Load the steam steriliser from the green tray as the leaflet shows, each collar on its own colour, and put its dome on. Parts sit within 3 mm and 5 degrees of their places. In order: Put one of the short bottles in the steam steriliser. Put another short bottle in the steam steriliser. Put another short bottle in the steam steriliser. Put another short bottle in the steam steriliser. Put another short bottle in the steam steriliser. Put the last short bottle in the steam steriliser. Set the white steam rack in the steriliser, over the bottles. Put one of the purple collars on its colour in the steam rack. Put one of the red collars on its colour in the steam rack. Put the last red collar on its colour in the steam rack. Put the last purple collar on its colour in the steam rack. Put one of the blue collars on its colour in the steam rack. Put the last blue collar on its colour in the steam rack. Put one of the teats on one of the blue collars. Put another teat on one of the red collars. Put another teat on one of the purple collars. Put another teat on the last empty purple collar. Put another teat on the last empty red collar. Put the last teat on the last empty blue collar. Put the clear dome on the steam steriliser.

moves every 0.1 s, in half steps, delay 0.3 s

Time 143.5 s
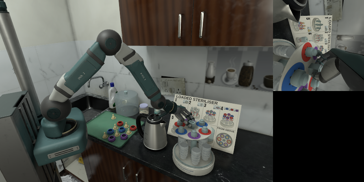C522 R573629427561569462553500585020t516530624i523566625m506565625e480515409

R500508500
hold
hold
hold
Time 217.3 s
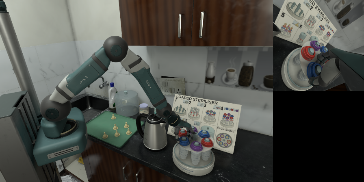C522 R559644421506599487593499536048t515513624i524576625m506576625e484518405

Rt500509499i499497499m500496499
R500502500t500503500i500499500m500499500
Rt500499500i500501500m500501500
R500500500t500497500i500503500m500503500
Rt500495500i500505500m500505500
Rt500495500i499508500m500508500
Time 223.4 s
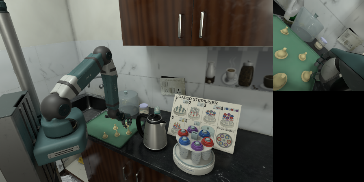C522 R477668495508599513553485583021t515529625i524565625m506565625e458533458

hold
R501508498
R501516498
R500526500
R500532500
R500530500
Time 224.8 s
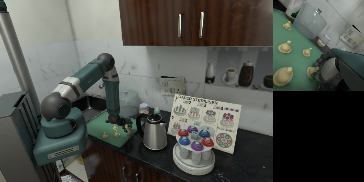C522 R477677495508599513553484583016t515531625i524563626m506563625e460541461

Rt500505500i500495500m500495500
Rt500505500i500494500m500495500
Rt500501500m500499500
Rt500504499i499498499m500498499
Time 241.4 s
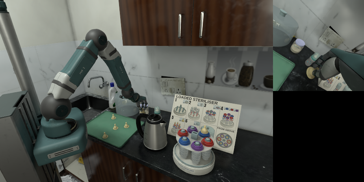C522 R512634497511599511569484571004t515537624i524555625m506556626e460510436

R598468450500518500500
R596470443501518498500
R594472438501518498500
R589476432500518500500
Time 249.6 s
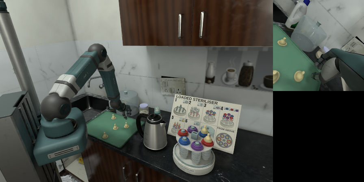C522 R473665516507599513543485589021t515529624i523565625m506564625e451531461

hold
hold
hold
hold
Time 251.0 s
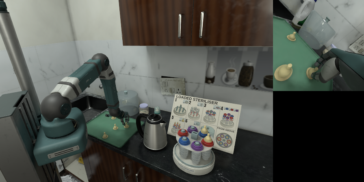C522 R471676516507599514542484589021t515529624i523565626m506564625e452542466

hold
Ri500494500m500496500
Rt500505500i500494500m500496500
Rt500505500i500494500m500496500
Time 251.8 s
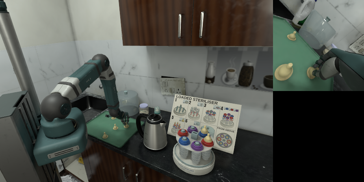C522 R471676516507599514542484589005t515537625i524556626m506558626e452542466

hold
hold
hold
R500486500
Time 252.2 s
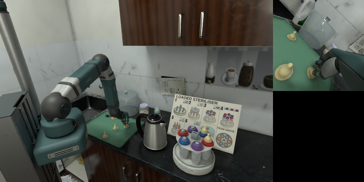C522 R471676516507599514542484589004t515538625i524555626m506558625e452542466

R503470499
R511454497500502500500
R527442496500506500500
R551438491500510500500
R576438485500516500500
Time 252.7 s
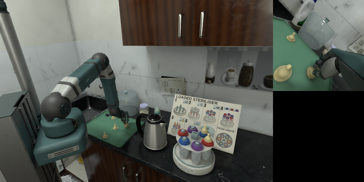C522 R471672516507599514542484589004t515538625i524555626m506558625e452537464

R591440479500518500500
R597444475498520499500
R598448471498520499500
R599450467500520500500
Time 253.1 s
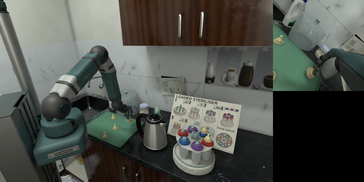C522 R484659514508599514550484585004t515538625i524555626m506558625e456527456

R600450463500520500500
R600452459500520500500
R598454456501518498500
R597458454501518498500
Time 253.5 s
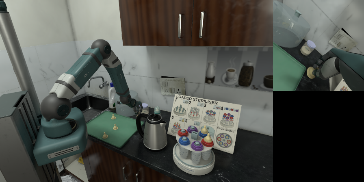C522 R503649508509599512562485577004t515538625i524555626m506558625e461520447

R596458449500518500500
R594460444498520499500
R593462442500518500500
R592464437500518500500
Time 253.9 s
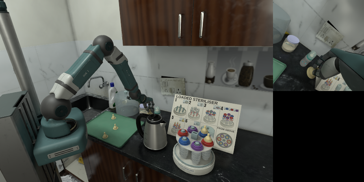C522 R526638498511599511573484566004t515538625i524555626m506558625e466517438

R591466435500518500500
R590468430500518500500
R585472425500518500500
R582474422501518498500
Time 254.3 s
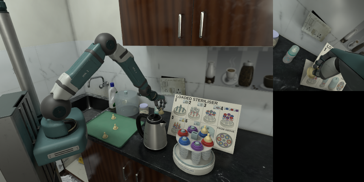C522 R542631487512599509581485557004t515538625i524555626m506558625e471515430

R578480416501518498500
R575484413500520500500
R568490407500520500500
R563498405498518499500
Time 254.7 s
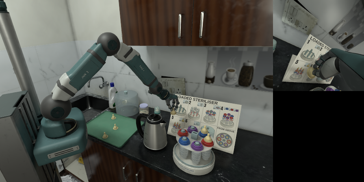C522 R560626472514599507588484546004t515538625i524555626m506558625e475515422

R549510409498516499500
R537516419500514500500
R522520444501510498500
R511522466501506498500
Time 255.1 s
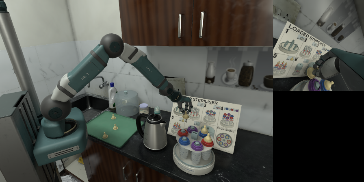C522 R573624453514599505593485534004t515538625i524555626m506558625e480517415

R503516484
hold
Rt501502499
hold
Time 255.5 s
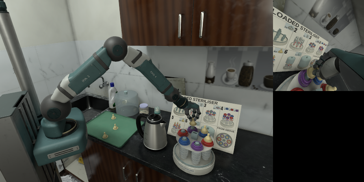C522 R577629444515599505595484527004t515538625i524555626m506558625e483519412

hold
hold
hold
R499506502
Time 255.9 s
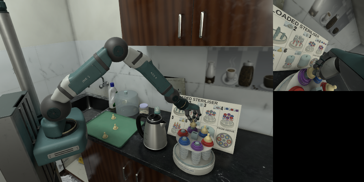C522 R578629443515599504595484527004t516538624i524555626m506558625e483519412

R499512504
R499518502
R500518500
R500516500
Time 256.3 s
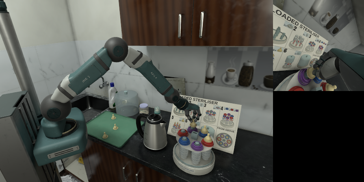C522 R577630443515599504595484527004t516538624i524555626m506558625e484520412

R500512500
R500508500
hold
hold
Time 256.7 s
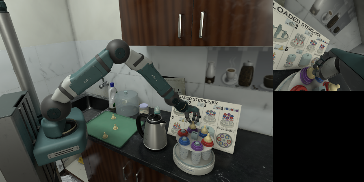C522 R577633444515599505595484527004t516538624i524555626m506558625e485522413

hold
hold
Rt500501500i500499500
R500498500t500499500i500499500m500499500
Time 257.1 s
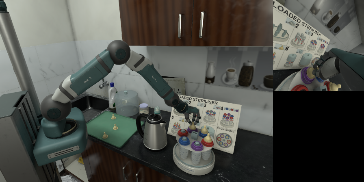C522 R577634444515599505595484527004t516538624i524555626m506558625e485522413

Rt500498500i500502500m500502500
Rt500496500i500505500m500505500
Rt500493500i501510500m500508500
Rt500494500i500508500
Rm500503500
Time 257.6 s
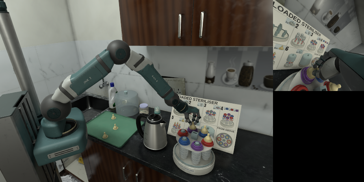C522 R577634444515599505595484527008t516536624i524557626m506560625e485522413

R500496500i499501500m500499500
R500486500
R496474501t500499500m500499500
R482458509500496500500i500501500
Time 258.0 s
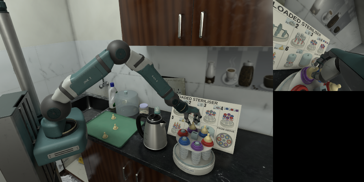C522 R578633444515599505595484527020t516530624i524564626m506565625e485522413

R462452519500494500500m500501500
R437456532500492500500
R417468542499488502500
R407478546499486502500
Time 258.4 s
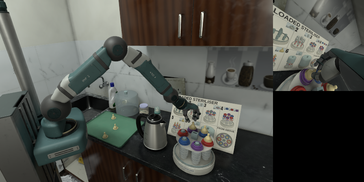C522 R572625446516599505594484530020t515529624i524565626m506565625e480516412

R402484548499484502500
R402488550500484500500
R400490549500484500500
R400494549499484502500
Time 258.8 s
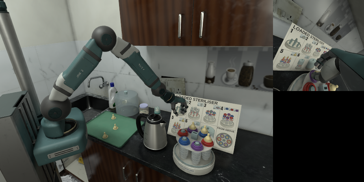C522 R555620454515599506591484538021t515529624i524565626m506565625e469506415

R402498550499482502500
R401502552499482502500
R401504552501480503500
R401508552500480500500
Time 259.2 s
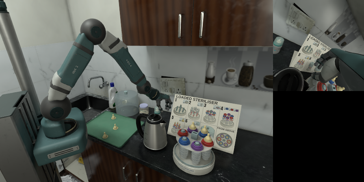C522 R532619465514599508585484551021t515529624i524565626m506565625e460500417

R401512552500478500500
R401518552499478502500
R400522554501478503500
R403526553502476501500
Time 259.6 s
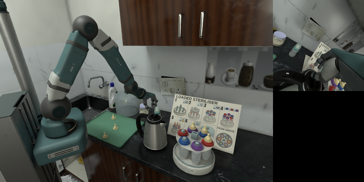C522 R515620474513599509577484561021t515529624i524565626m506565625e452497420

R405530553500476500500
R405536553499476502500
R405542551501476503500
R409546553502476501500
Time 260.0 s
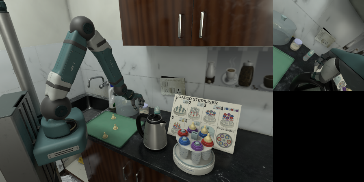C522 R493626485511599511564484575021t515529624i524565626m506565625e448498427

R412550551502476501500
R416556551500478500500
R419562549499478502500
R423568549499480502500
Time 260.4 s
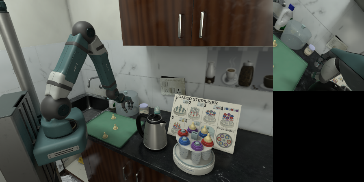C522 R475636495509599513551484585021t515529624i524565626m506565625e446504438

R426572545502480501500
R431576543502482501500
R438578541502484501500
R450574536500486500500
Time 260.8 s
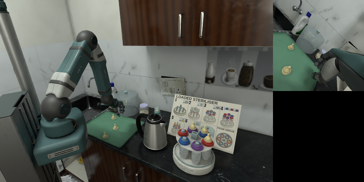C522 R461649504506599514539485591021t515529624i524565626m506565625e443515453

R462566527500490500500
R474550517502494501500
R486532510502496501500
R492516504
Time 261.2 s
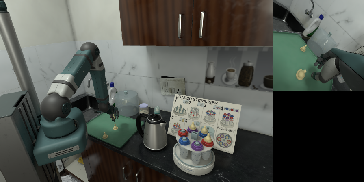C522 R451664511505599514530485594021t515529624i524565626m506565625e440529464

R497504501
hold
hold
R500500500
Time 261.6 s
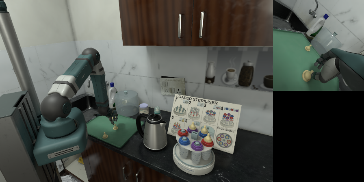C522 R449669513505599515529484595021t515529624i524565626m506565625e440533467

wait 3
R500508500
R500516500
R500526500
R502532501
R503530499
R501520498
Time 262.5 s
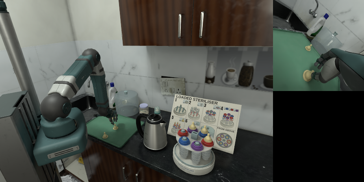C522 R449671513504599515528484595021t515529624i524565626m506565625e440536468

R500510500
hold
hold
R501500498t500505500i500494500m500496500
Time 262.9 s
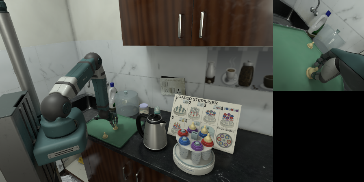C522 R449676512505599515529484595021t515529624i524565626m506565625e441541470

hold
Ri500494500m500495500
Rt500504500i500494500m500495500
Rt500504500i500494500m500495500
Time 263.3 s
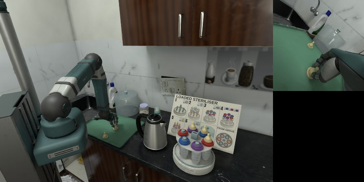C522 R449676513505599515529484595014t516532624i524561626m506562625e441541470

Ri500493499m500495500
Rt499504500i500494499m500495500
Rt500502499i499498499m500499499
hold
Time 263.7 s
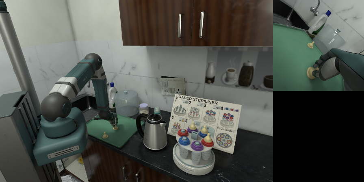C522 R449676513505599515529484595004t516536625i524554626m506557626e441541470

hold
hold
hold
R500486500
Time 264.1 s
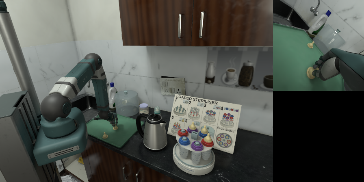C522 R449676513505599515529484595004t515536624i524554625m506557625e441541470

R500472500
R503452499
R506436496500502500500
R517418493500504500500
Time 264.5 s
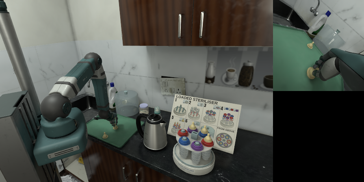C522 R449674513505599515529484595004t515536624i524554625m506557625e440538469

R528408486500508500500
R541404478500510500500
R551408472500514500500
R559414467497516501500
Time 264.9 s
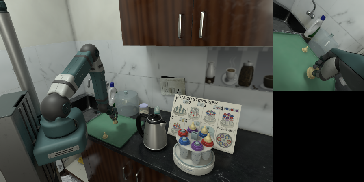C522 R454655511505599515532484593004t515536624i524554625m506557625e440523461

R565420460498518499500
R572426454500520500500
R575432451500522500500
R578438448498522499500
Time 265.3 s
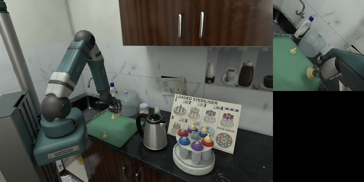C522 R464639504506599514542484590004t515536624i524554625m506557625e441507446

R581444444498522499500
R585450439498524499500
R586454437500524500500
R586460436501526498500
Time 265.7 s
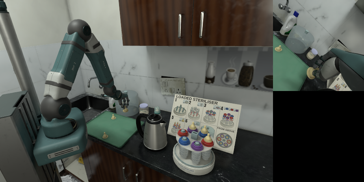C522 R481625492508599513557485581004t515536624i524554625m506557625e442498431

R587464432501526498500
R588470430498526499500
R589474428498526499500
R589480426498526499500
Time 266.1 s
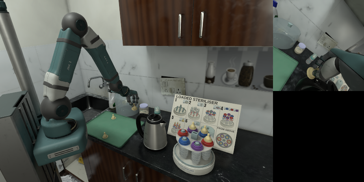C522 R496617481511599512569484570004t515536624i524554625m506557625e443493420

R590484424499526497500
R588488423499526497500
R587492421498524499500
R587496421498524499500
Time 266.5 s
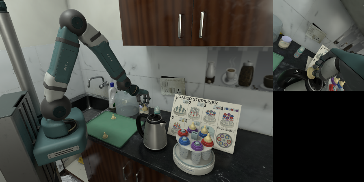C522 R514612466512599509581485557004t515536624i524554625m506557625e445492413

R587500419501524498500
R585506418501524498500
R585512418498522499500
R584516418498522499500
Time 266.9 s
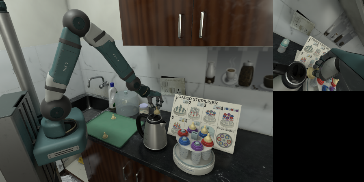C522 R531611451514599507590485542004t515536624i524554625m506557625e451494409

R582520417498520499500
R580524417499520497500
R579528418501520498500
R577534420500518500500
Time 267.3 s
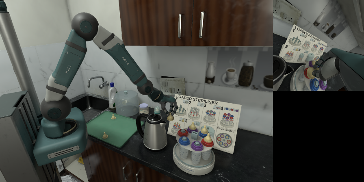C522 R548614435514599504595485527004t515536624i524554625m506557625e460498406

R573540423498516499500
R565544431499514497500
R553542441501512498500
R534536459501508498500
